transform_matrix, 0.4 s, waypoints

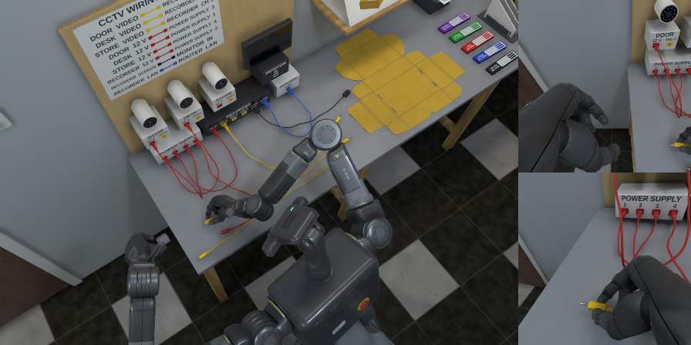R 505 109 837, 11 64 -76, 99 -16 0, 0, tips 16 35 123, 16 56 125, 6 44 65, -9 41 58, -21 40 53. L 466 297 1055, 11 -46 -88, -97 -24 0, 17, tips 15 -25 124, 15 -70 125, 6 -43 74, -10 -40 66, -21 -39 59. Base. Camera -38 299 2246, 36 -27 -89, -65 -76 -3
right matrix: 0.119 0.987 0.107 0.505 0.753 -0.160 0.639 0.109 0.647 0.005 -0.762 0.837; gripper: 0.000; thumb: 0.016 0.035 0.123; index: 0.016 0.056 0.125; middle: 0.006 0.044 0.065; ring: -0.009 0.041 0.058; little: -0.021 0.040 0.053
left matrix: 0.212 -0.971 0.114 0.466 -0.855 -0.241 -0.459 0.297 0.473 -0.001 -0.881 1.055; gripper: 0.017; thumb: 0.015 -0.025 0.124; index: 0.015 -0.070 0.125; middle: 0.006 -0.043 0.074; ring: -0.010 -0.040 0.066; little: -0.021 -0.039 0.059
base: 0.000 0.000 0.000

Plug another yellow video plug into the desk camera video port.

right matrix: 0.291 0.918 0.269 0.512 0.695 -0.396 0.600 0.084 0.657 0.012 -0.753 0.873; thumb: 0.016 0.041 0.121; index: 0.017 0.049 0.122; middle: 0.006 0.045 0.063; ring: -0.011 0.042 0.056; little: -0.021 0.040 0.052
left matrix: 0.212 -0.971 0.115 0.465 -0.855 -0.241 -0.458 0.297 0.473 -0.001 -0.881 1.055; gripper: 0.016; middle: 0.006 -0.043 0.073
